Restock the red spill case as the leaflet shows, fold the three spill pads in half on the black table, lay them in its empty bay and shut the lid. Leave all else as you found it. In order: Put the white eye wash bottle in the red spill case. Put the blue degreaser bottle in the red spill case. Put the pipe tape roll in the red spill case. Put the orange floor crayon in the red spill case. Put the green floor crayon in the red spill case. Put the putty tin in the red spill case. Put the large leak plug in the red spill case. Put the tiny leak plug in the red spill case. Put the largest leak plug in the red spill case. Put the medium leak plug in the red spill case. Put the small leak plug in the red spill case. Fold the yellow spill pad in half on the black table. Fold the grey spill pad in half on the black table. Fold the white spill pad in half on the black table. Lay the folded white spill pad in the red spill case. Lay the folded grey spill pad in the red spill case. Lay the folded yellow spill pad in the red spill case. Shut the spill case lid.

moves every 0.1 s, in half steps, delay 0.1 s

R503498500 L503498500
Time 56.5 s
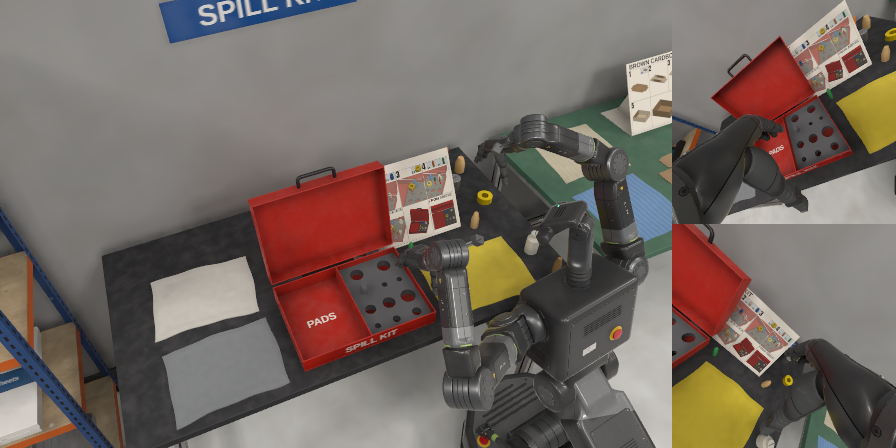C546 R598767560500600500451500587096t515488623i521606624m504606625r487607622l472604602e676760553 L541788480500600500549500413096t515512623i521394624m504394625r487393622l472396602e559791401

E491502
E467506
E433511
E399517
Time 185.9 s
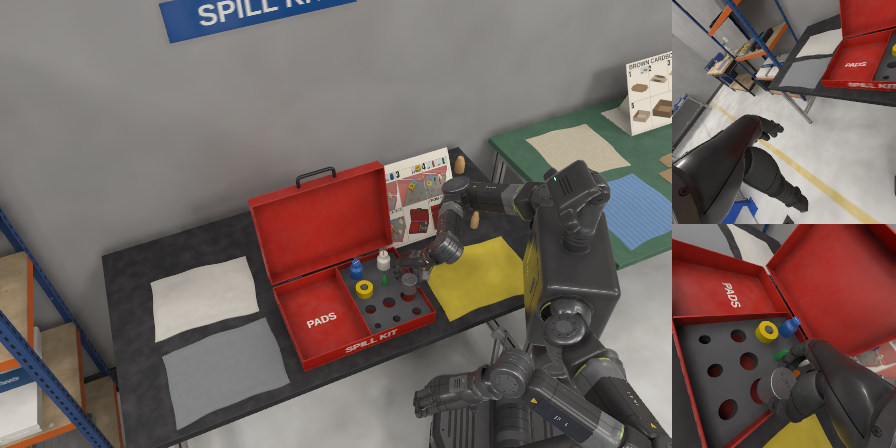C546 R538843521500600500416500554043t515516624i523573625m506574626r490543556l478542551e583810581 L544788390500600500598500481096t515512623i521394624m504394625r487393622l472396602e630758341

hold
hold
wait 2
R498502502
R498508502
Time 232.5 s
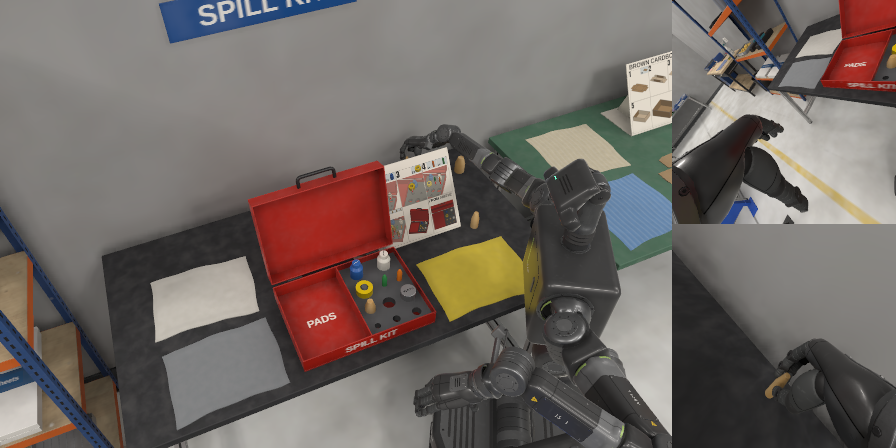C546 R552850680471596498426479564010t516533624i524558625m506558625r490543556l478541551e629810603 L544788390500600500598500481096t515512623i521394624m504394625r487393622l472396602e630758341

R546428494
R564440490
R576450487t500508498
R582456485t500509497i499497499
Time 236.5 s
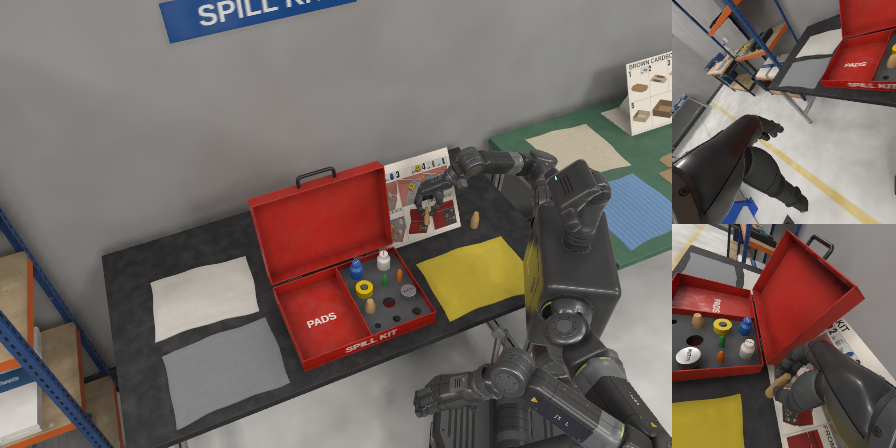C546 R553820568489598481403493522009t515533624i524558625m506558625r490543556l478542551e647798607 L544788390500600500598500481096t515512623i521394624m504394625r487393622l472396602e630758341

R456508444502502504500e420542495
R453508430502504504500t500509497i500498499m500494498e397580476
R453508418502506504500t500507498i500498500m500495499
R453508412502506504500e384566458
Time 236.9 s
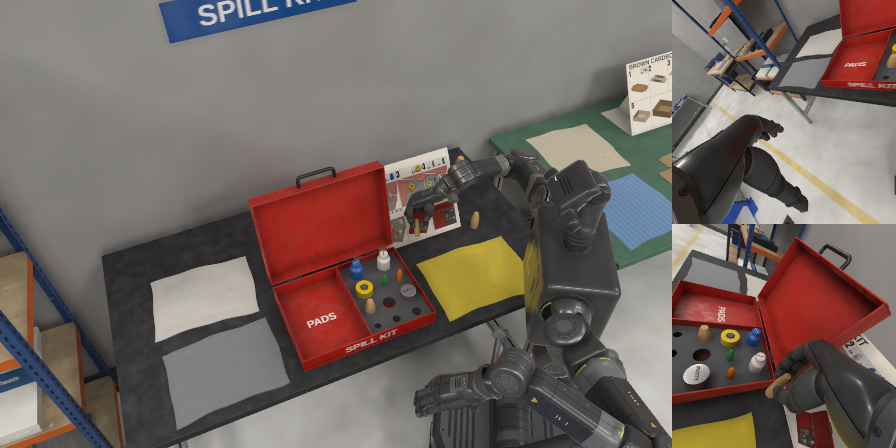C546 R545821556487598482403491523010t515533624i524558625m506558625r490543556l478542551e629809604 L544788390500600500598500481096t515512623i521394624m504394625r487393622l472396602e630758341

R455510412504506504500m500495498e388554452
R457510411504504504500i499497499m500494497
R457510411502504504500
R457510413502506504500
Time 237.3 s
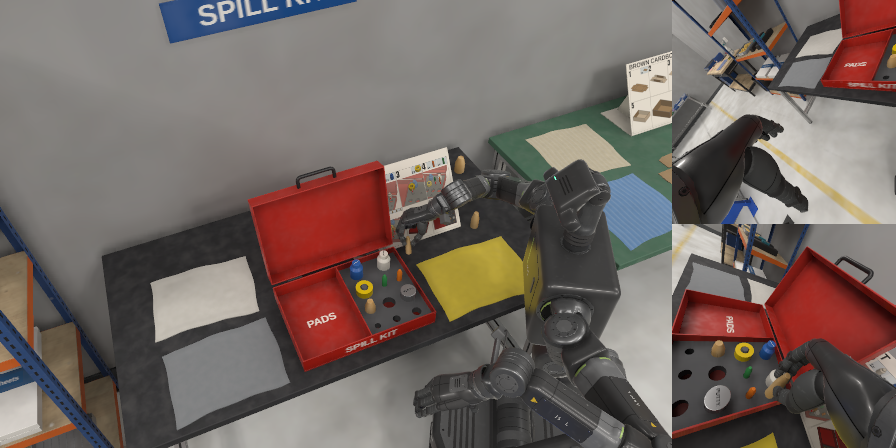C546 R536824537484598485404488527010t515533624i524558625m506558626r490543556l478542551e609819593 L544788390500600500598500481096t515512623i521394624m504394625r487393622l472396602e630758341

R457510411502506504500
R457510411504506504500
R457510413504506504500
R457510413
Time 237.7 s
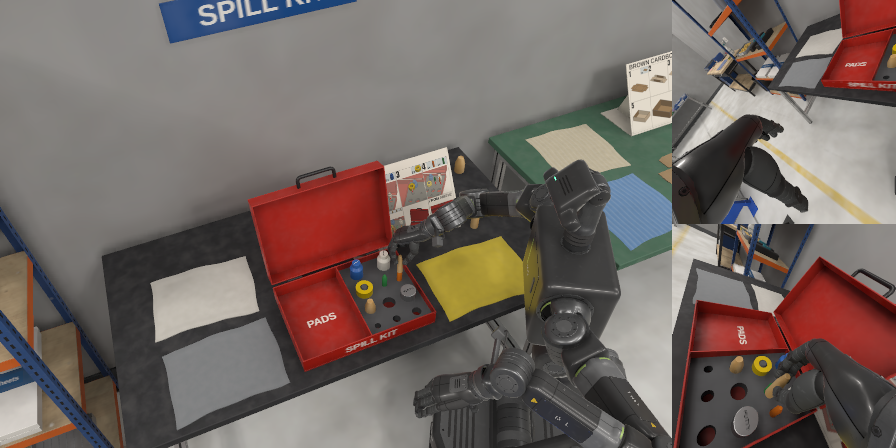C546 R528826520481597488406485530010t515533624i524557625m506558625r490543556l478542551e592825577 L544788390500600500598500481096t515512623i521394624m504394625r487393622l472396602e630758341

R459512415502504504500
R459514415502506504500e441502424
R459520421502506504500
R462534431
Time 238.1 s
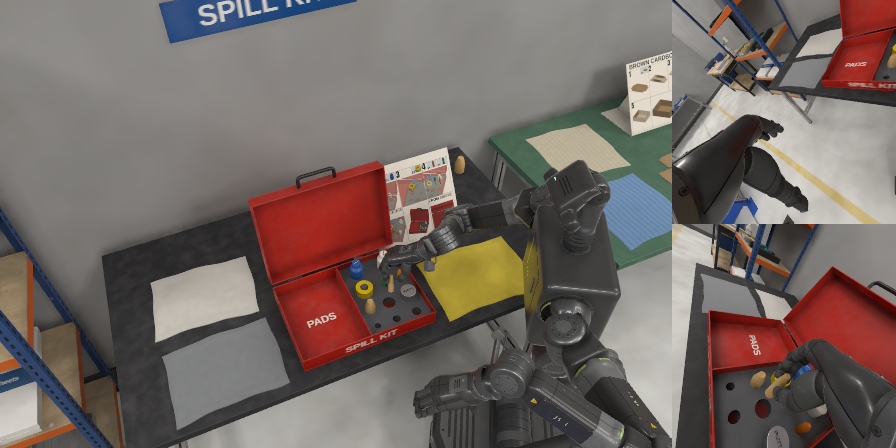C546 R520828503478597491407483534010t515533624i524557625m506558625r490543556l478542551e581826563 L544788390500600500598500481096t515512623i521394624m504394625r487393622l472396602e630758341

R464548445500502502500
R471556463t501509498m500495498
R477554475t501510497
R483542485t501511497i499497499m500494498
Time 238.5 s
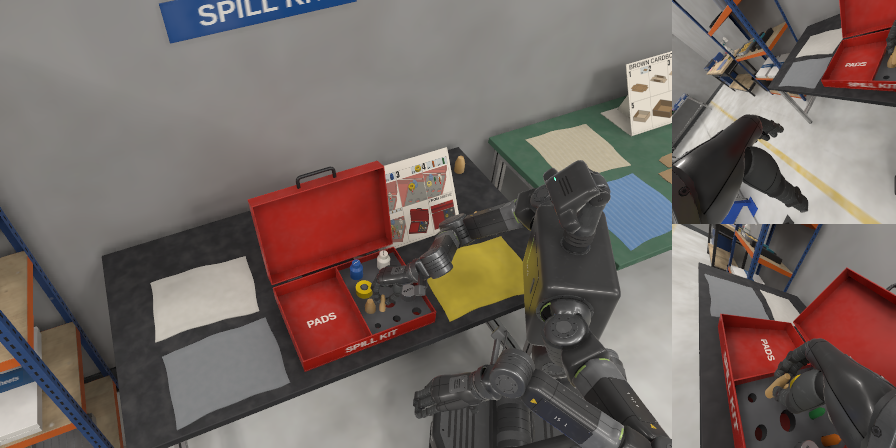C546 R514838494478597491408482534010t515533624i524558625m506558626r490543556l478542551e580829555 L544788390500600500598500481096t515512623i521394624m504394625r487393622l472396602e630758341

R490530490t500508498i500498499m500495498
R494514496t500507498
hold
hold
